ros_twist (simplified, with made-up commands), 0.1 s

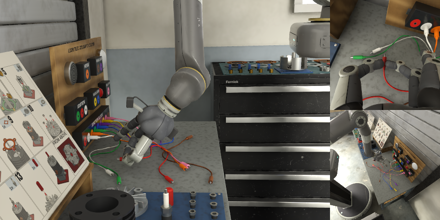R 607 217 37, 65 10 -75, 28 -95 11, 3, tips 0 -15 159, 30 100 174, 0 11 161, -30 104 172. Base. Camera 275 1131 411, 22 -94 -24, -97 -22 -3

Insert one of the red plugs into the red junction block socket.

twist: {linear: {x: -0.002, y: 0.000, z: 0.003}, angular: {x: 0.00, y: 0.00, z: 0.00}}
gripper: {position: 0.000}
thumb: {thumb_x: 0.000, thumb_y: 0.000, thumb_z: 0.000}
index: {index_x: 0.000, index_y: -0.014, index_z: 0.003}
middle: {middle_x: 0.000, middle_y: 0.000, middle_z: 0.000}
ring: {ring_x: 0.000, ring_y: -0.019, ring_z: 0.005}
cmd_vel: {linear: {x: 0.000, y: 0.000}, angular: {z: 0.00}}
